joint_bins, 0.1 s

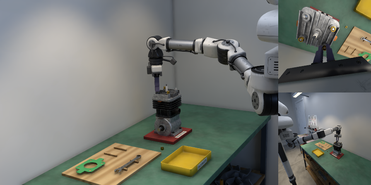R joints 52 110 -100 57 -68 93 150, 839 -254 252, 0 0 -100, -56 83 0, 12. Torso joints 666. Base. Camera -61 1241 680, 54 -80 -25, -84 -55 -6

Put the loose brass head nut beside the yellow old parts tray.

128 126 131 128 125 129 88 0 128 128 128 128
